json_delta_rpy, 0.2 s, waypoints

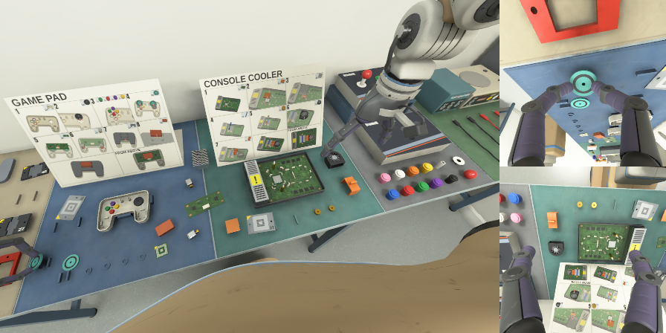R 308 -324 270, 0 0 -100, 0 100 0, 126, tips 0 -74 146, 0 74 147. L 310 541 34, -1 -35 -94, 99 -13 4, 24, tips 0 20 146, 0 -20 147. Base. Camera 84 -16 628, 53 -14 -84, -25 -97 0

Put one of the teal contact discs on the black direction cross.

{"right": {"position": {"x": -0.6, "y": 0.3, "z": 0.3}}, "left": {"position": {"x": 11.9, "y": -28.6, "z": 22.9}, "rotation": {"roll": 2.1, "pitch": 0.1, "yaw": 5.3}, "grip": 0.07, "thumb": {"thumb_x": 0.0, "thumb_y": -7.9, "thumb_z": -2.8}, "index": {"index_x": 0.0, "index_y": 12.8, "index_z": -4.3}}, "base": {"forward": 0.0, "left": -0.2, "turn_left": 0.0}}
